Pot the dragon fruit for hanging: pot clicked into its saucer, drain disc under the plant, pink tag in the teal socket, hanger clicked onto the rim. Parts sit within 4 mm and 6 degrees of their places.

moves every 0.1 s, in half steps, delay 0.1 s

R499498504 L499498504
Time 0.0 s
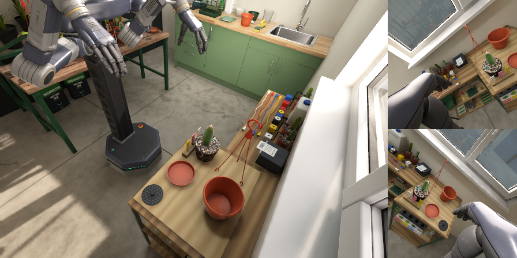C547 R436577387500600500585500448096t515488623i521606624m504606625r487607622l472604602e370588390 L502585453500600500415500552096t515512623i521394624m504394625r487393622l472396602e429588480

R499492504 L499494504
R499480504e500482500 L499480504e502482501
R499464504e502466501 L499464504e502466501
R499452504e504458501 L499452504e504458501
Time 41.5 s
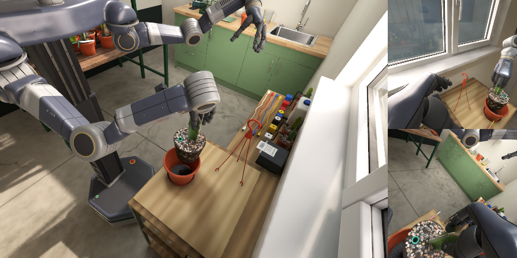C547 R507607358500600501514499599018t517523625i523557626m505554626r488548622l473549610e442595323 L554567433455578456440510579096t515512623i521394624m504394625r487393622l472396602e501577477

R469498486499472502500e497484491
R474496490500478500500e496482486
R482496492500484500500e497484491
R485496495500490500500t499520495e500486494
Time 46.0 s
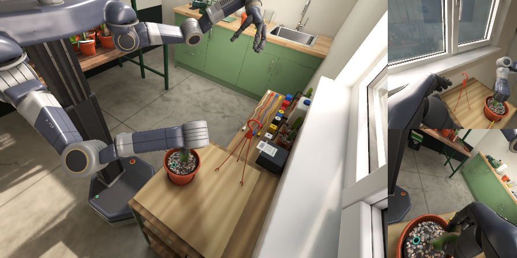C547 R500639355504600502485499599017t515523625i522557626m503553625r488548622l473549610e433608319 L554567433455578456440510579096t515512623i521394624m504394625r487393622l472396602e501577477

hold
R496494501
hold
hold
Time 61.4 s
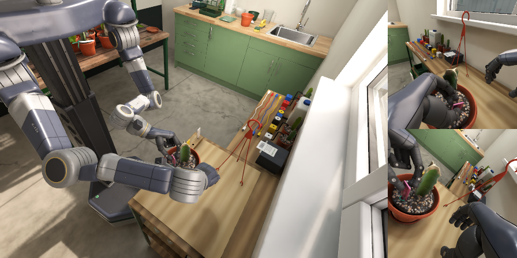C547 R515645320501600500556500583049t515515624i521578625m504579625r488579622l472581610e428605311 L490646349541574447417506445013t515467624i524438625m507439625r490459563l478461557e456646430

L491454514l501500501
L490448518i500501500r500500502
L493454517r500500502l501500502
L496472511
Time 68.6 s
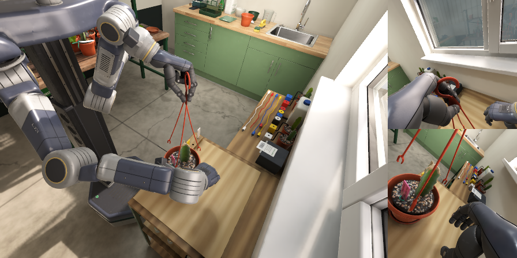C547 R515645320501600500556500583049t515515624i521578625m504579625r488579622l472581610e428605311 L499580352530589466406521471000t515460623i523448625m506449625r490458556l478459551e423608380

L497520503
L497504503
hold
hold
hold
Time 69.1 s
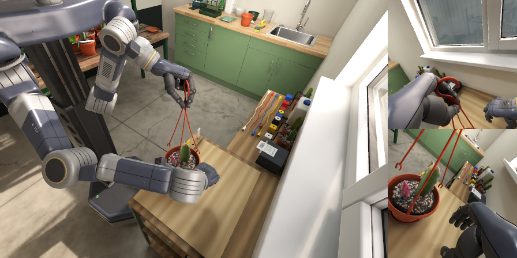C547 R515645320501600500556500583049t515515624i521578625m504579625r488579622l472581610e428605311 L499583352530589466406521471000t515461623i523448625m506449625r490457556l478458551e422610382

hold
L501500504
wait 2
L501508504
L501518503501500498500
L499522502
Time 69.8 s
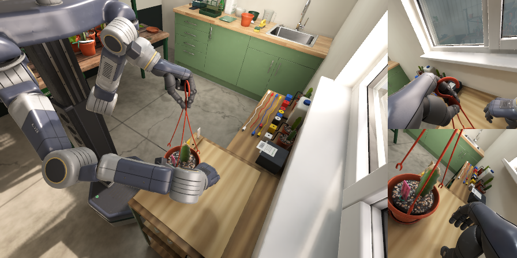C547 R515645320501600500556500583049t515515624i521578625m504579625r488579622l472581610e428605311 L499585353530589466406521471000t515461623i523448625m506449625r490457556l478458551e422612383

L499522504501500498500
L499522504
L499520502
L499520504
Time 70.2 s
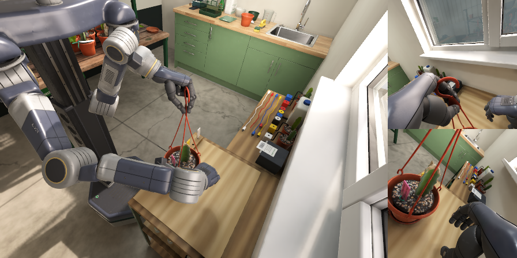C547 R515645320501600500556500583049t515515624i521578625m504579625r488579622l472581610e428605311 L499590353531589466407522472000t515461623i523448625m506449625r490457556l478458551e422616385

L499518504e493510508
L499518504
L499526504
L501534503t504458472m497525482
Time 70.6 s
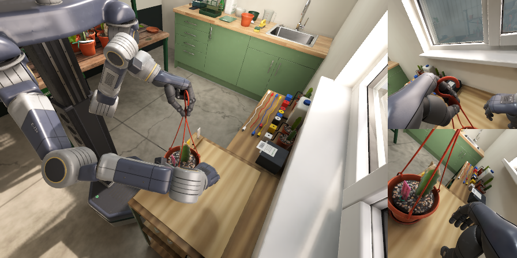C547 R514645320501600500556500583049t515515624i521578625m504579625r488579622l472581610e428605311 L499592353532588465407523471000t516460623i523447625m506449625r490457556l478458551e421618386

L504540501t507456471m497524484
L504540499
hold
hold
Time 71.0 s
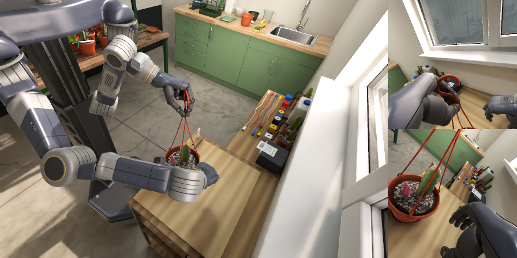C547 R514645320501600500556500583049t515515624i521578625m504579625r488579622l472581610e429605311 L499592353533587464407524471000t517459623i523446625m507448625r490457556l478458551e420619387

L504524501
L501512503
L501502503
L499492504
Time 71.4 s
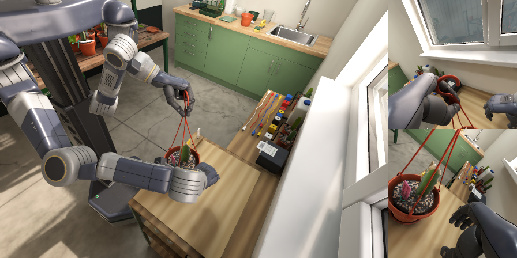C547 R514645320501600500556500583049t515515624i521578625m504579625r488579622l472581610e429605311 L499592353532588465407523472000t517459623i523446625m507448625r490457556l478458551e421618386

L496492505
hold
hold
L496496505t503475488i497513494m498514492
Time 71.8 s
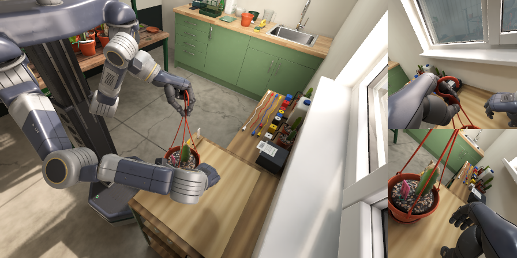C547 R515645320501600500556500583049t515515624i521578625m504579625r488579622l472581610e428605311 L499592353531589467407522472000t516459623i523447625m506448626r490457556l478458551e421617386

L499498504t501500500i500501500m500501500
Lt500501500i500498500m500499500
L501498504t500502500i501497500m498497500
L503500505t500502499i500496499m499496499
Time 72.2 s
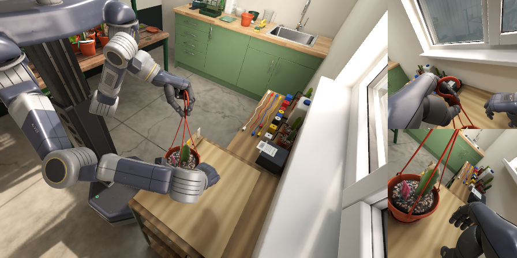C547 R515645320501600500556500583049t515515624i521578625m504579625r488579622l472581610e428605311 L499592353531589466407522472002t517462624i523445626m507447626r490457556l478458551e421617386

L502496507t499507500i500493500m500490499r500501502l500501501
L495484522t499517500i500485500m500483499r500502504l501502505
L490470539t499520501i500483501m500481500r500501503l500501503
L486464550t499513500r500501506l501502503
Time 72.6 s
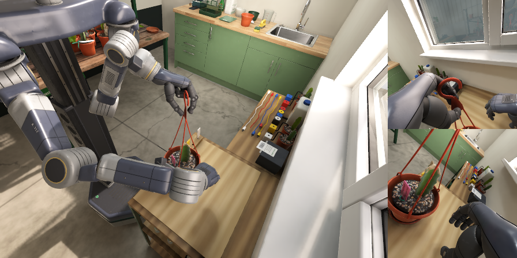C547 R515645320501600500556500583049t515515624i521578625m504579625r488579622l472581610e428605311 L499589356531589466407522472026t516474624i523433625m507433625r490459559l478460554e421616385

L487460555t499505500l501502503
L489462562i501498500r500501505
L493466571r500500502e501466484
L498470579r500500502l500500501e483456482
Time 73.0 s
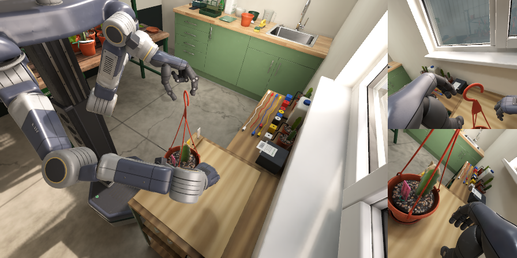C547 R514645320501600500556500583049t515515624i521578625m504579625r488579622l472581610e428605311 L497582366531589466407522472044t515483624i523424626m507423625r490460564l479462557e421612383

L502476580e486456483
L503482566l500499501
L504488547
L502494526l501499501
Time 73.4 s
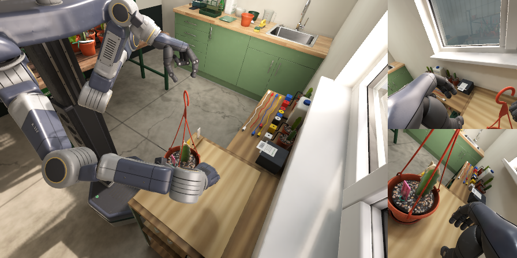C547 R514645320501600500556500583049t515515624i521578625m504579625r488579622l472581610e428605311 L497576383531589466407522472044t515483624i524424626m507423625r490460566l478461559e420603379

hold
hold
hold
hold
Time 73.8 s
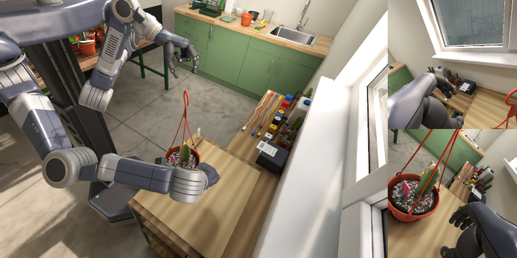C547 R515645320501600500556500583049t515515624i521578625m504579625r488579622l472581610e428605311 L497576384531589466407522472044t515483624i524424626m507423625r490460566l479461559e420603379

L499500504
hold
hold
hold
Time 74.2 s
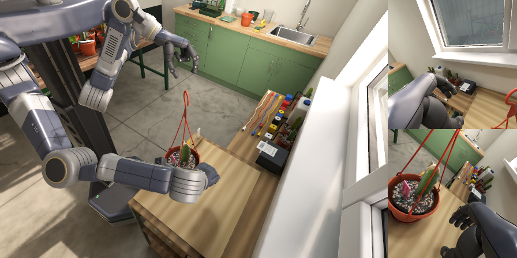C547 R515645320501600500556500583049t515515624i521578625m504579625r488579622l472581610e428605311 L497576384531589466407522472044t515483624i524424626m507423625r490460566l479461559e420603379

hold
hold
hold
hold
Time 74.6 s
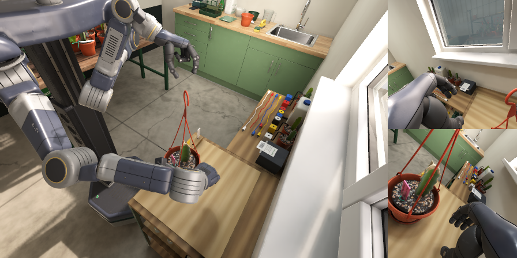C547 R515645320501600500556500583049t515515624i521578625m504579625r488579622l472581610e428605311 L497576384531589466407522472044t515483624i524424626m507423625r490460566l479461559e420603379

done
